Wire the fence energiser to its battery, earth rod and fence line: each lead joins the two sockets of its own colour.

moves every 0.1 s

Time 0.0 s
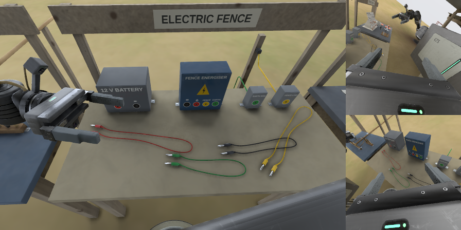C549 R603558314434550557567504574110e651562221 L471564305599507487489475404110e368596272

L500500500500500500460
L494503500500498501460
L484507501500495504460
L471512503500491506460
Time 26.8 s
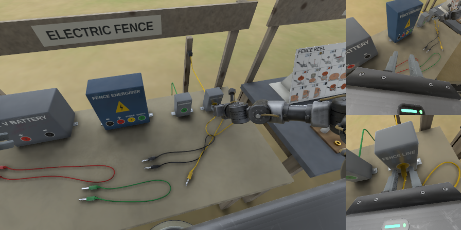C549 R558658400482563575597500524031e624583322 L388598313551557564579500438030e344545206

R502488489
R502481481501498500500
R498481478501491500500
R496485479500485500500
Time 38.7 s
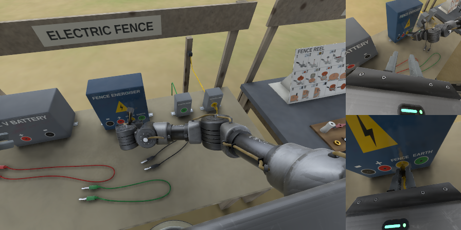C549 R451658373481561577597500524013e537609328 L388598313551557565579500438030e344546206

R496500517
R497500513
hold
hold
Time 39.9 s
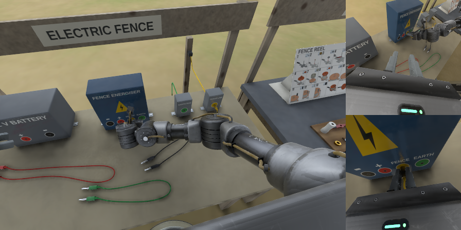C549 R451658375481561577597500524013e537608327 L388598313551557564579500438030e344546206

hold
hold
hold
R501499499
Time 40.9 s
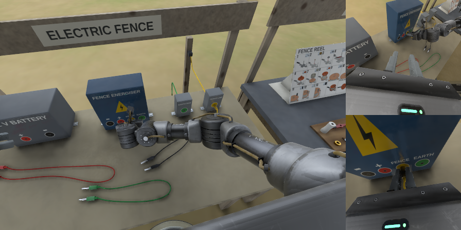C549 R450658375480561577597500524013e537608327 L388598313551557564579500438030e344546206

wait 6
R500500500500500500518
hold
hold
hold
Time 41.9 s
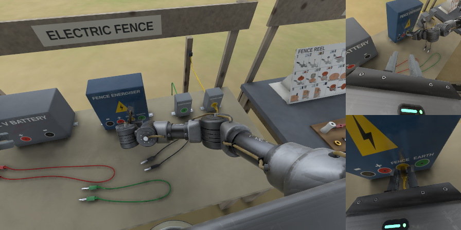C549 R450658375480561577597500524028e537608327 L388598313551557564579500438030e344546206

hold
hold
hold
hold
R503489491 L496503501500496500500
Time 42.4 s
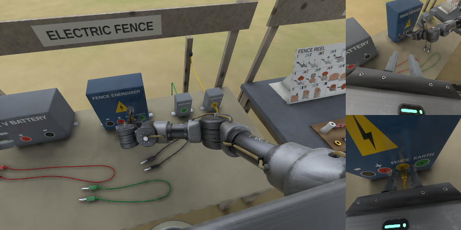C549 R451658374480561577597500524031e537608327 L388598313550557565579500439030e344546206

R505479483 L491508503500491500500
R506476481500493500500 L488512504500486500500
R506478483500486500500 L485514505500483500500
R506479485501482500500 L483515506500481500500
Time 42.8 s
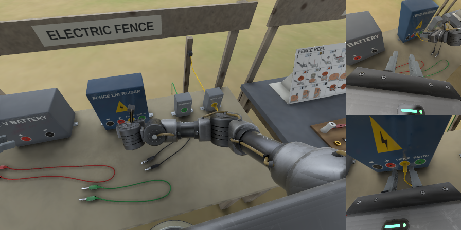C549 R453649367473561575594500534031e545609330 L383603314538557572589499454030e345543205

R506480487501481500500 L483515506501480500500
R507481488500480500500 L483515506501480500500
R508481486500480500500 L482515505500481500500
R511479485500480500500 L482515505500481500500
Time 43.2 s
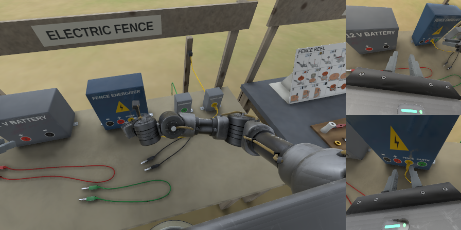C549 R456639360450560563578500562031e558611330 L374610317513557581599499484030e344546205

R513477485500481501500 L483516504500481501500
R517476485500481501500e523506495 L483516504500481501500
R522473485500481500500 L482515504500481500500
R530471485500482500500 L482515504500481500500
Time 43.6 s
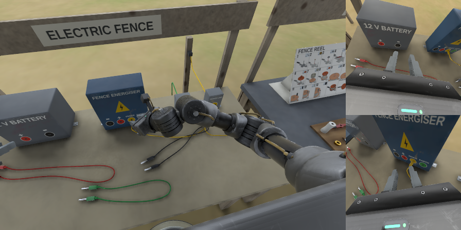C549 R463630355436559549560500580031e569613329 L367616319493557582600499509030e344556207

R538470486500484500500 L482515504500481501500
R545474490500489500500 L483515503501481501500
R551477496500494500500 L483515503501480500500
R553482501499499501500 L483516502500481500500
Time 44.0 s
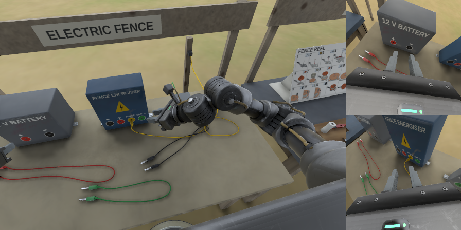C549 R484617350428559538546499589031e587603332 L359623320468556576592499539030e345570211

R555484504499501501500 L482515503500481500500
R554486505500502501500 L483516502500481501500
R555487505500502500500 L483515502500481501500
R555487505500500500500 L483516501500481500500
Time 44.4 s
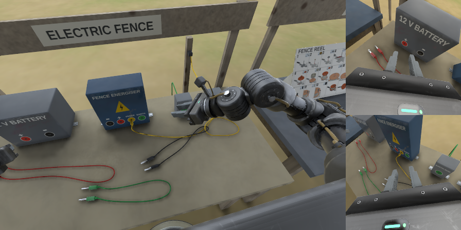C549 R507611352429558539548499588031e611594326 L351630321448556564578500563030e348583217

R554486505500497501500 L483515502500480500500
R553487504500494501500 L484515501500480501500
R554487504500493501500 L484516501500481501500
R554487504 L484517501500481500500
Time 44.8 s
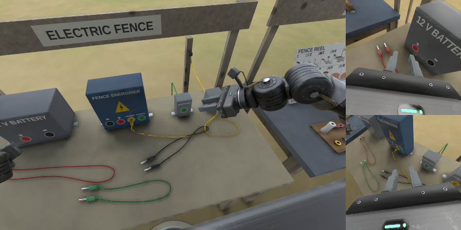C549 R530606354425557534541500591031e635583310 L344637322432556547557500582030e354597225

R555487505500498500500 L484516501500480500500
R553487505 L484516500500481500500
R552487505 L485516500500481501500
R547489504 L486516500500481501500
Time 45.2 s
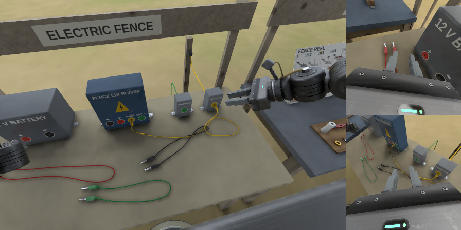C549 R550601356425557533540500592031e650564293 L338643322422556529535500594030e360606234

R540490504 L486517500500481500500
R529493503 L486517500500481500500
R519496502 L487517500500481500500
R510499501 L488517500500481500500
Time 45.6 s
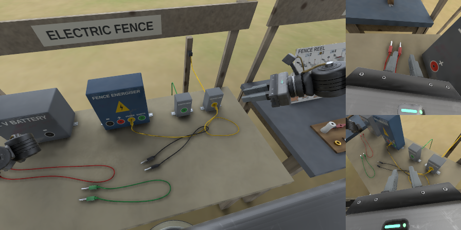C549 R564598357425558533540500592031e654549284 L332651322417556503504500600030e365610245

L490517499500481500500
L492516499500483501500
L493514499500487501500
L493513500500492500500
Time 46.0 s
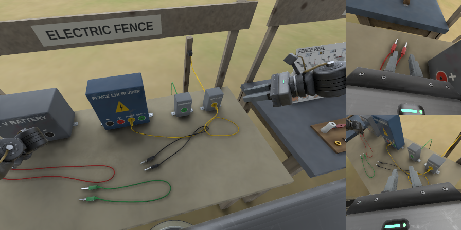C549 R564598357425557533540500591031e654548283 L328657321418555484481500598030e370611255

L493512501
L496507501500499500500
hold
hold
hold
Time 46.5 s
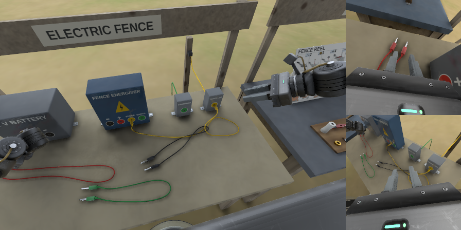C549 R564598357425557533540500591031e654548283 L327660322418555483479500598030e371610258

L495504499500505500500
L489507498500510499500
L485508497500513499500
L484509497500512500500
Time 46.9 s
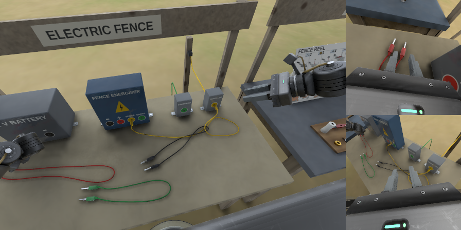C549 R564598357425557533540500592031e654548283 L323662321417555492491500600030e366608253

L484512498500508500500
L485514499
L489512500
L493509500
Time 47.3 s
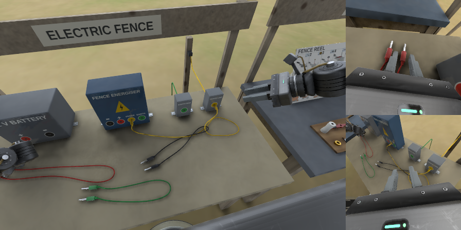C549 R564598357425557533540500591031e654548283 L317668321417555498498500600030e364604253

hold
hold
hold
hold
L499502499500500500470
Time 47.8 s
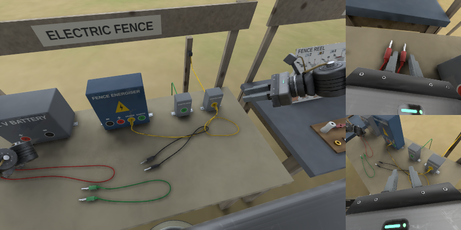C549 R564598357425557533540500591031e654548283 L316668321417555498498500600030e364604253

hold
hold
hold
hold
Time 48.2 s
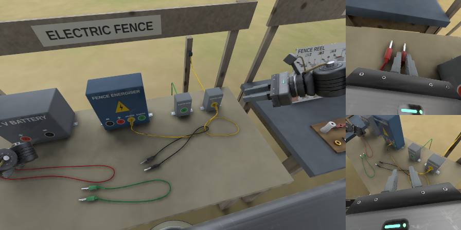C549 R564598357425557533540500591031e654548284 L316668321416555499498500600012e363604253

hold
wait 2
L504493501
L510482503500502499500
R500499500 L520467506500508499500
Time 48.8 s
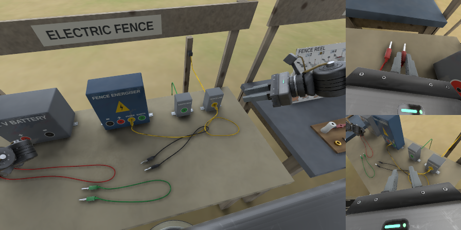C549 R564598357425558533540500592031e654548283 L319664321417556501501500600012e363604251

L530459509500514500500
L540462512500517501500
L547473514500517501500
L553485515500517500500
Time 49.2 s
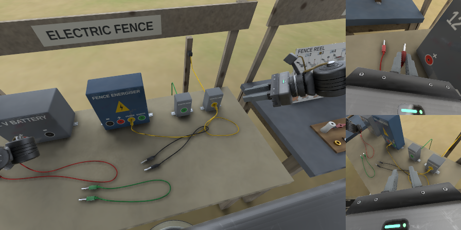C549 R564597357425557533540500592031e654548284 L337650327419555521525500597012e361605245

L557494517500517500500
L557499516500517500500
L557500516500517500500
L558500516500517500500
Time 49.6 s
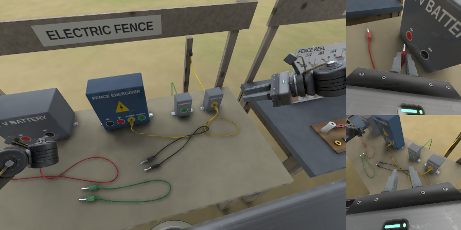C549 R564598357425557533540500591031e654548283 L358649333426555538545500589012e364607247

L558500516500517500500
L558500516500517500500
L559501516500518500500
L558500515500517499500
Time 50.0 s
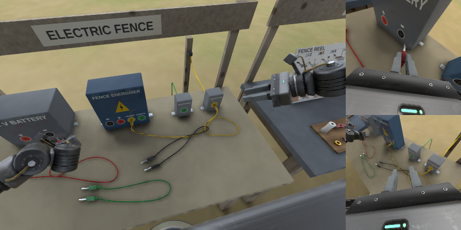C549 R564598357425557533540500591031e654548283 L383649339437555556566500575012e367607257

L558500515499517499500
L559500514499517500500
L560500514500518500500
L558500514500517499500
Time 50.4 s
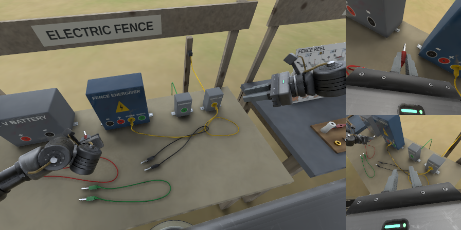C549 R564598357425557533540500591031e654548283 L408649345454555569583500556012e374606269

L558500515500517499500
L559503516500517500500
L556506517500517500500
L543513517499514500500
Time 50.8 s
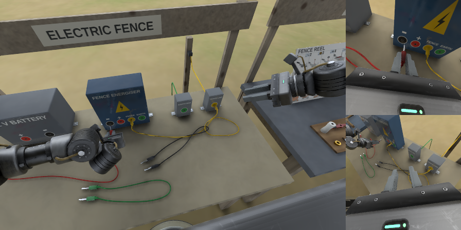C549 R564598357425557533540500591031e654548283 L436650353475554580595500530012e384595289

L527519518499510500500e529447547
L511519515499506500500e523462528
L502517511e517478517
L498511505e510491508
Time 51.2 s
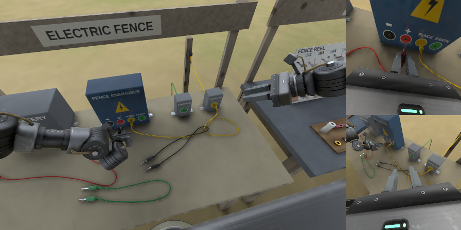C549 R564598357425557533540500591031e654548283 L440657359480555581597500523012e395578304

Le504498502
hold
L500500500
hold
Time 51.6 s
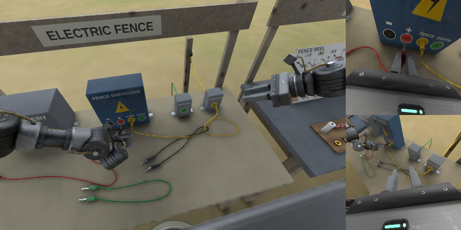C549 R564598357425557533540500591031e654548283 L440659359481555581597500523012e396578305

hold
L499499503
L498497508
L498497510
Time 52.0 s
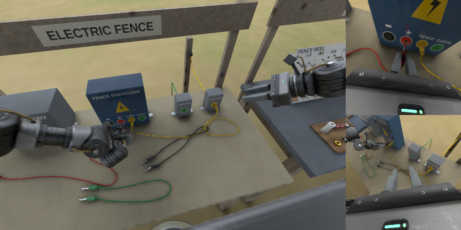C549 R564598357425557533540500591031e654548283 L440658362480555581597500523012e396577305

L498499509
L497500509
L497500510
L498499507
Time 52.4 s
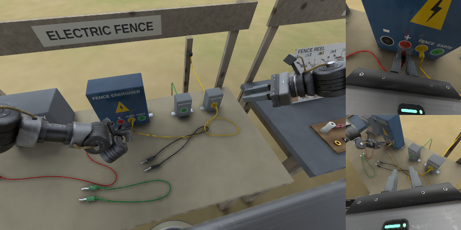C549 R564598357425557533540500591031e654548283 L439658366481555581597500523012e397575306

hold
hold
hold
L498500506
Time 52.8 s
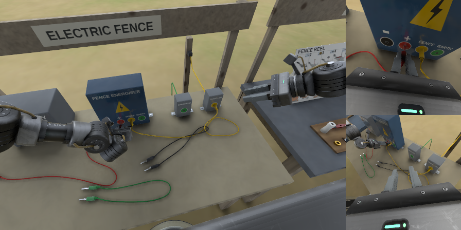C549 R564598357425557533540500591031e654548283 L439658366481555581597500523012e397574306

L497500512
L496500515
L495500517
L495500518
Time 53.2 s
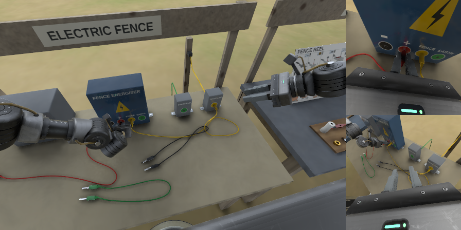C549 R564598357425557533540500591031e654548285 L438658371481556581597500523012e398573308

L494500519
L495500515
hold
hold
hold
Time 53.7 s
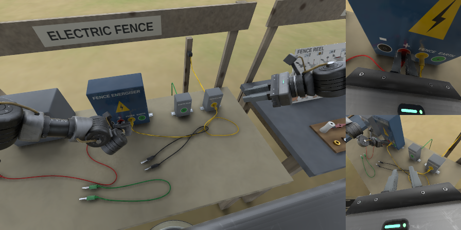C549 R564598357425557533540500591031e654548285 L437658373481556580597500523012e399573309

L497500505
L499500499
L500500498
hold
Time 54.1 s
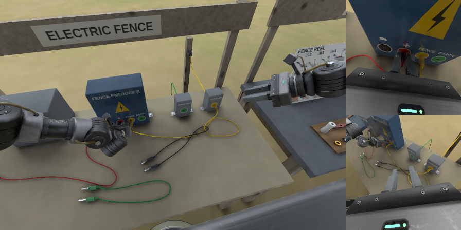C549 R564598357425557533540500591031e654548283 L438658371481555581597500523012e398573307

hold
hold
L500500500
hold
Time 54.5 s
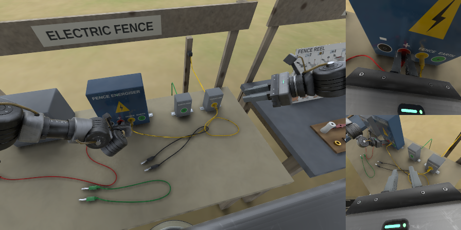C549 R564598357425557533540500591031e654548283 L438658371481555581597500523012e399573307

hold
hold
L500500499500500500518
hold
hold
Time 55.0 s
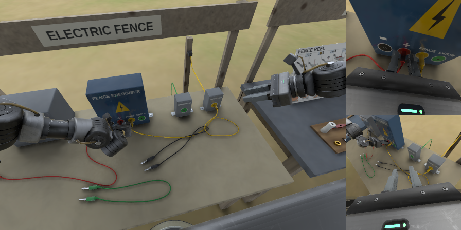C549 R564598357425557533540500591031e654548283 L438658371481555581597500523030e399573307

hold
hold
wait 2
L500489491
L500480483500499500500
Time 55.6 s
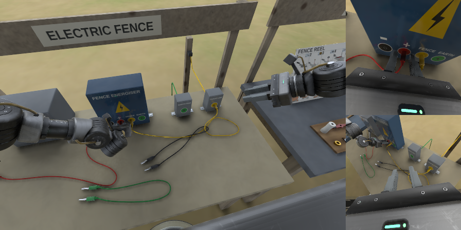C549 R564598357425557533540500591031e654548283 L438657370481555581597500523030e397573307

L495480480500496500500
L489485481500494500500
L485487484500493500500e483533477
L486487484500492500500e489549473
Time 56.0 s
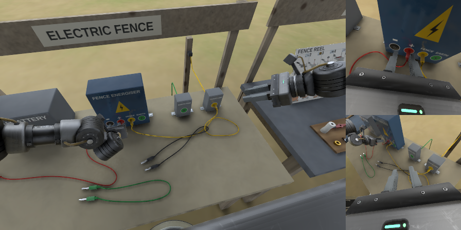C549 R564598357425557533540500592031e654548284 L434649362475556579595500530030e389582299

L481489484500491500500e491563461
L469494482501488500500e490567449
L458498480501485501500e490558445
L451500477501483501500e491543449
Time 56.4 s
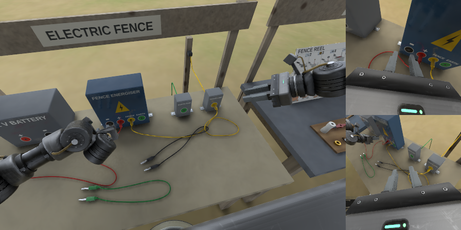C549 R564598357425557533540500592031e654548283 L422646355462556574589499546030e384608280

L446501476500482501500
L443502475500481501500
L443502475500480501500
L445501475501480500500
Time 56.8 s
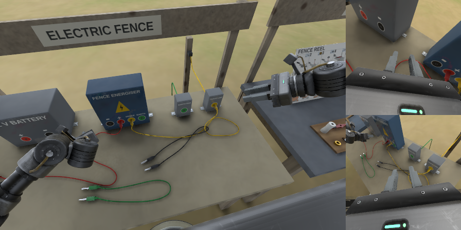C549 R564598357425557533540500592031e654548283 L402646346446555563576500565030e380618262

L444502474501480500500
L444502474500481501500
L445502475500481501500
L445502475500480501500
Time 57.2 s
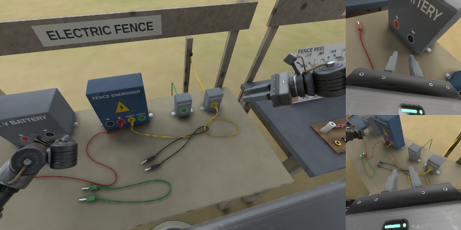C549 R564598357425557533540500592031e654548283 L378647335430555545555500584030e375619251

L445502474500480500500
L446503473500481500500
L447505473500481500500
L448510474500480501500
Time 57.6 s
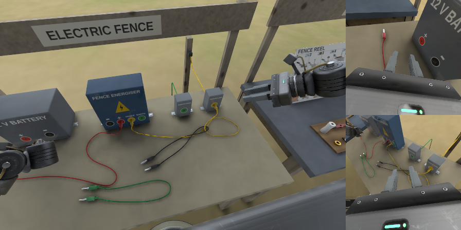C549 R564598357425557533540500592031e654548283 L355648324420555524529500596030e371618243

L450516474500481501500
L458520477500483500500
L466521480500485500500
L477518486500490500500
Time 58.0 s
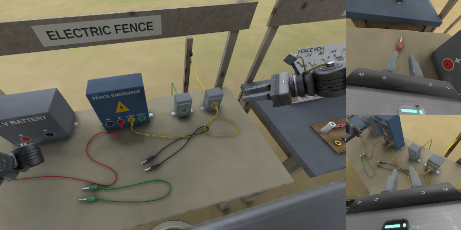C549 R564598357425557533540500591031e654548283 L334657313416555499499500600030e368614242

L485513491
L492508495500499500500
hold
hold
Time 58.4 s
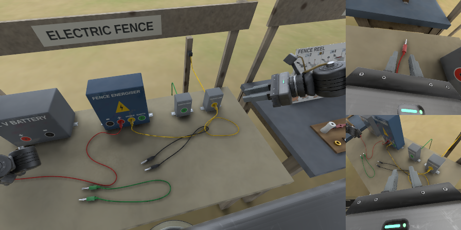C549 R564598357425557533540500591031e654548283 L329660310416555496495500600030e366612242

hold
hold
L501500501
hold
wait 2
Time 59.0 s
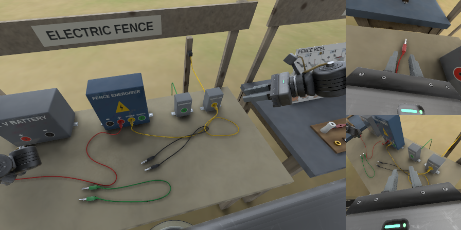C549 R564598357425557533540500591031e654548283 L330660310416555496496500600030e366612242

L486506502500502500500
L473512502500504500500
L469515500
L476516500
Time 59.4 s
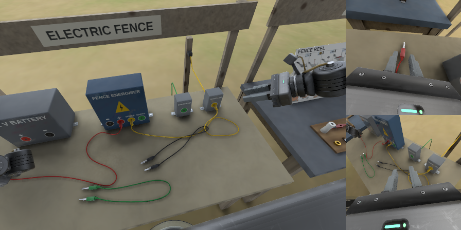C549 R564598357425557533540500591031e654548283 L321665311416554499499500600030e361605244

L485513500
L493509500
hold
hold
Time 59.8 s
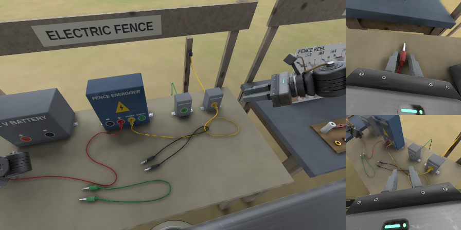C549 R564598357425557533540500591031e654548283 L317669311416554499499500600030e360602246

hold
hold
hold
L500500500500500500470
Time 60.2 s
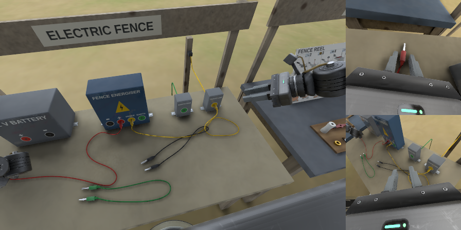C549 R564598357425557533540500591031e654548283 L317669311416555499499500600030e360602246

hold
hold
hold
hold
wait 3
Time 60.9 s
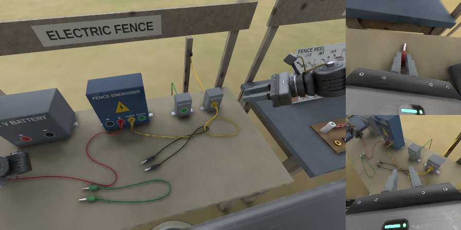C549 R564598357425557533540500591031e654548283 L317669311416555499499500600012e360602246

L500491500500501500500
L501482501500503500500
L501479503500509500500
L502482504500515500500
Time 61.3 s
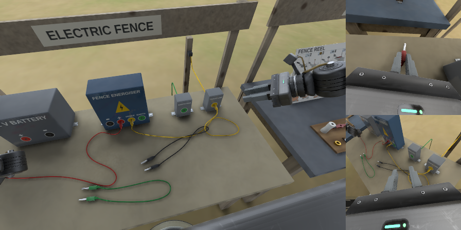C549 R564598357425557533540500591031e654548283 L317663312416555504505500600012e358600243

L502483505501518500500
L503485506500518500500
L505486506500519500500
L507486507500519500500
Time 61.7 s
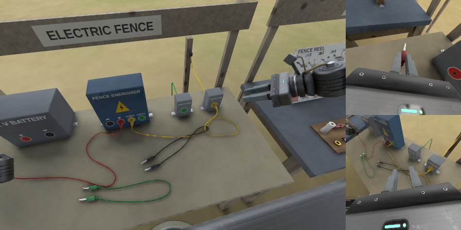C549 R564598357425557533540500591031e654548284 L318657314419554524528500596012e350586237

L508486507500519499500
L509487508500519499500
L511488509500519500500
L513490510500519500500
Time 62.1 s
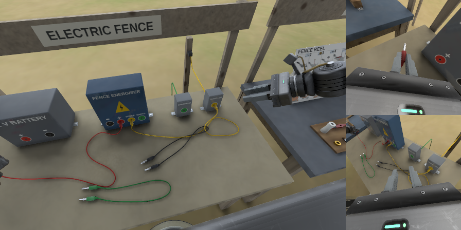C549 R564598357425557533540500592031e654548283 L322651317429555545554500584012e345576230

L515493511500519500500
L516496512501519500500
L516498512501519500500
L516501511500519500500
